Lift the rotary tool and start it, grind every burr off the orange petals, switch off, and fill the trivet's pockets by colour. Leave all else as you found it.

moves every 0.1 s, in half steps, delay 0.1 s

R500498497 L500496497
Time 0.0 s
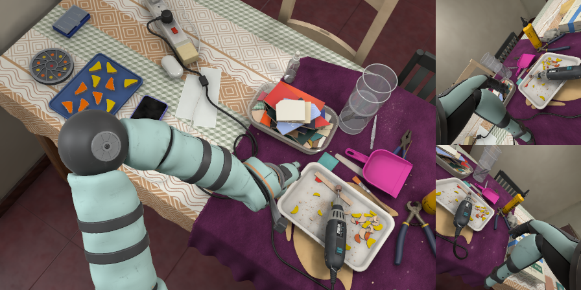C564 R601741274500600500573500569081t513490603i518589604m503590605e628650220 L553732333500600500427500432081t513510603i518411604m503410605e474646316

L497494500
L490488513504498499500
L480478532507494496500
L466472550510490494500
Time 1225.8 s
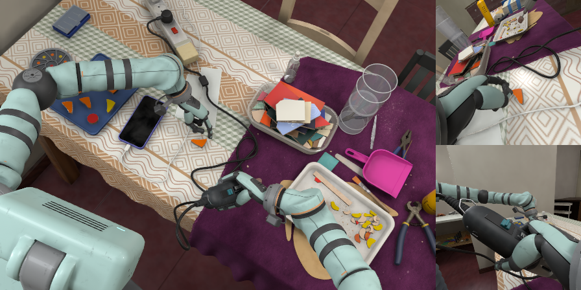C564 R522752336420556480464481591013t509514606i516545602m504535592e578701261 L507781392484596477401483499000t527435580i524408602m504466554e422723384

L508494485514448498500
L508492485514448498500
R500496497 L508494485516448500500
L510494487517448499500
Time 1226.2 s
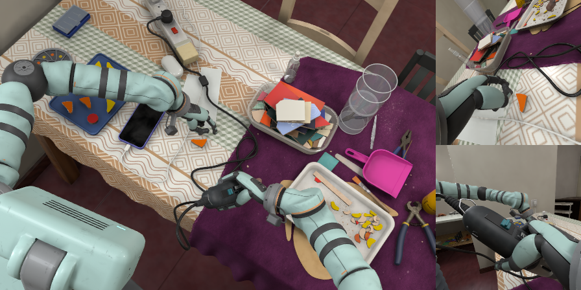C564 R522752337420556479463481591013t509514606i516545602m504535592e578701261 L510780390493599484411487456000t527435580i524408602m504466554e420717385

L510494487516448497500
L511492488514448498500
L510494487514450498500
L508494488513460500500
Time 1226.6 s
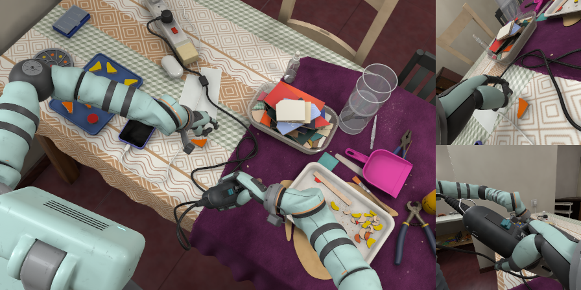C564 R522752337420556479463481591013t509514606i516545602m504535592e578701261 L513780388499600494435495425000t527435580i524408602m504466554e426718385

L507494489510472499500
L503496495504484499500
hold
hold
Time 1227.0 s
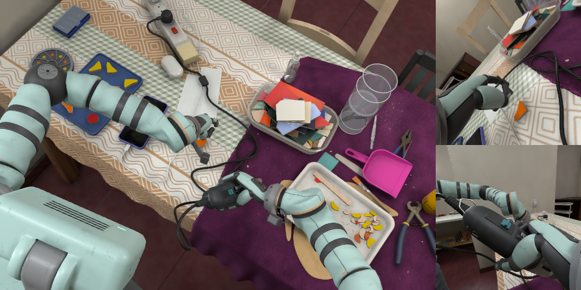C564 R522752336420556479463481591013t509514606i516545602m504535592e578701261 L514779387500600500450500414000t527435580i524408602m504466554e430718384

hold
hold
hold
R497494497 L497498497
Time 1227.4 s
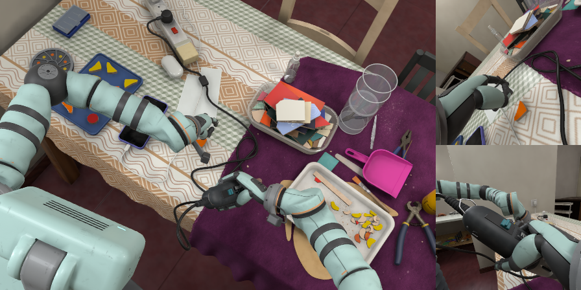C564 R522752337420556479463481591013t509514606i516545602m504535592e578701261 L514779387500600500449500414000t527435580i524408602m504466554e430718384

hold
hold
L499498498
hold
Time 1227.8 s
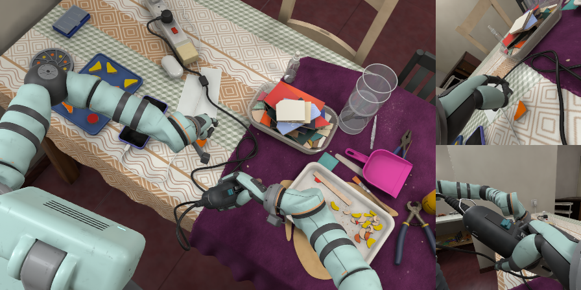C564 R522752336420556479463481591013t509514606i516545602m504535592e578701261 L514779386500600500449500414000t527435580i524408602m504466554e430718384

hold
L506496508500488500500
L516496518500474500500
L526496531503462500500
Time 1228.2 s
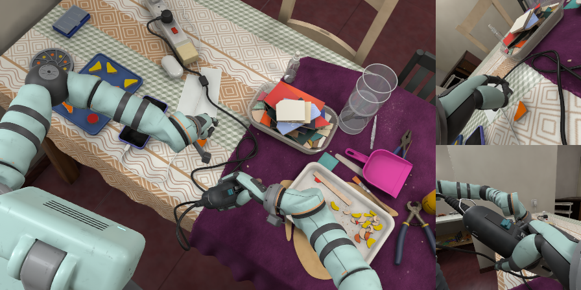C564 R522752336420556479463481591013t509514606i516545602m504535592e578701261 L515780388500600499455499411000t527435580i524408602m504466554e434719383

L533494535503454500500
L529494531502458499500
L519494523502468499500
L509496511500482500500
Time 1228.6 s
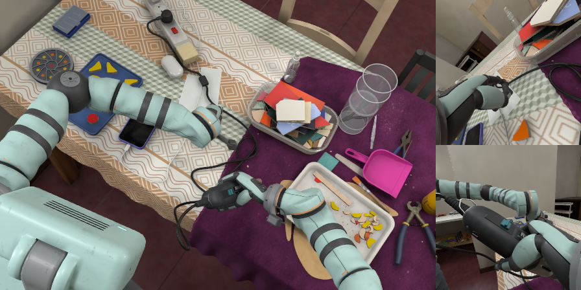C564 R522752336420556479463481591013t509514606i516545602m504535592e578701261 L521779394500600500481500402000t527435580i524408602m504466554e443719380

L501496502
hold
hold
hold
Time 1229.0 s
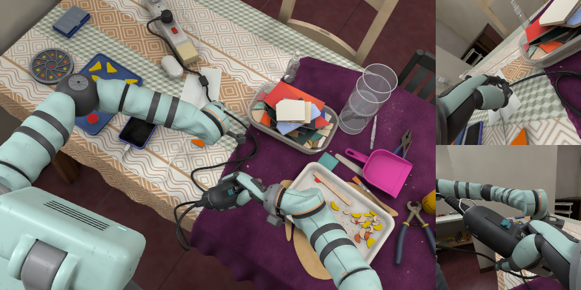C564 R522752336420556479463481591013t509514606i516545602m504535592e578701261 L522779396500600500489500401000t527435580i524408602m504466554e446719379

hold
L497496500
hold
hold
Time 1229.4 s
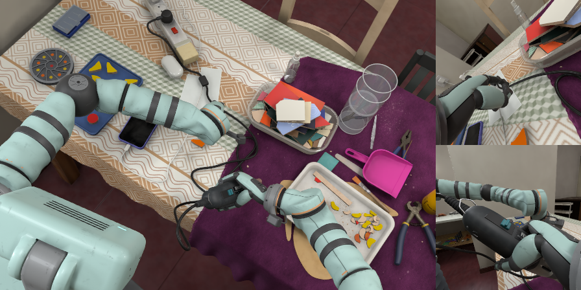C564 R522752336420556479463481591013t509514606i516545602m504535592e578701261 L522779396500600500489500401000t527435580i524408602m504466554e446719379

hold
hold
hold
hold
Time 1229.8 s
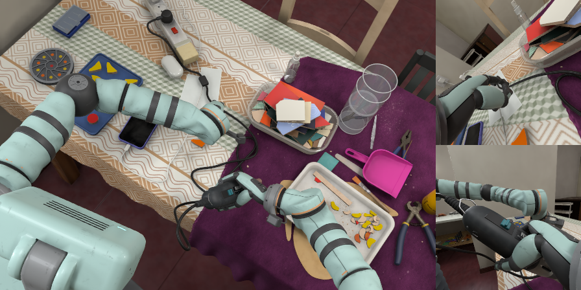C564 R522752336420556479463481591013t509514606i516545602m504535592e578701261 L522779396500600500489500401000t527435580i524408602m504466554e446719379

hold
hold
hold
hold
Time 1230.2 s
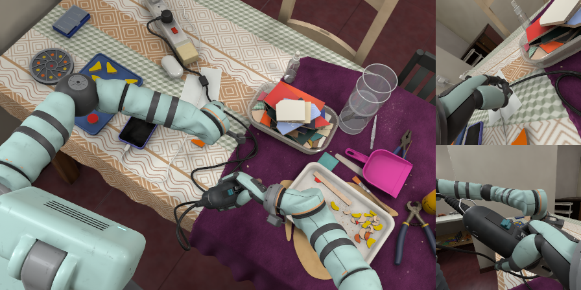C564 R522752336420556479463481591013t509514606i516545602m504535592e578701261 L522779396500600500489500401000t527435580i524408602m504466554e446719379

hold
hold
hold
hold
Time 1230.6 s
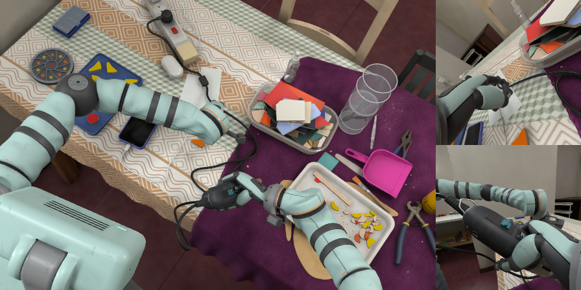C564 R522752336420556479463481591013t509514606i516545602m504535592e578701261 L522779396500600500489500401000t527435580i524408602m504466554e446719379

hold
hold
hold
hold
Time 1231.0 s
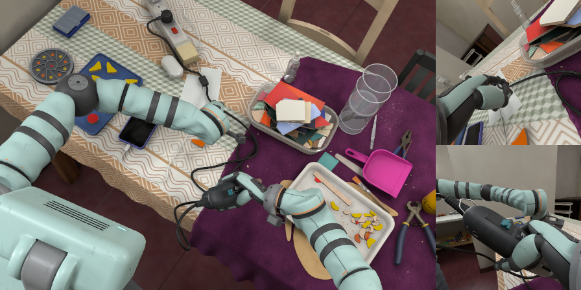C564 R522752336420556479463481591013t509514606i516545602m504535592e578701261 L522779396500600500489500401000t527435580i524408602m504466554e446719379

hold
hold
hold
hold
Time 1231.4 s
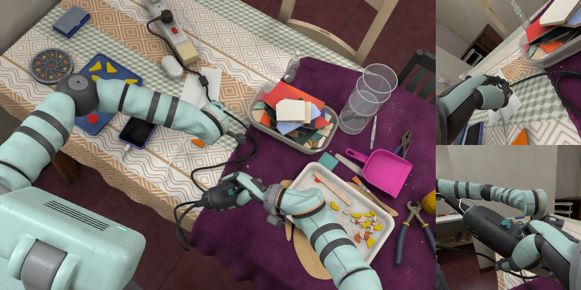C564 R522752336420556479463481591013t509514606i516545602m504535592e578701261 L522779396500600500489500401000t527435580i524408602m504466554e446719379

hold
hold
Lt499509510i497501501m500500501
Lt495534524i493502501m501499504
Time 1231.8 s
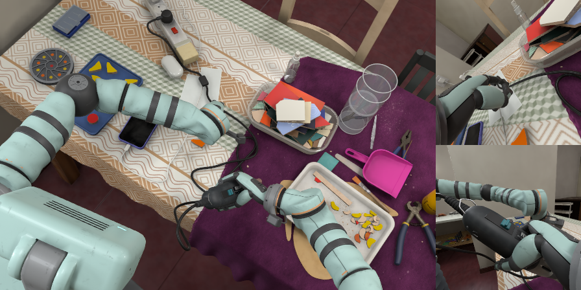C564 R522752336420556479463481591013t509514606i516545602m504535592e578701261 L522779396500600500489500401000t527435580i524408602m504466554e446719379

Lt491557525i492503502m501500505
Lt489559515i493503502m501498506
Lt489547501i495502501m500498505
Lt493527496
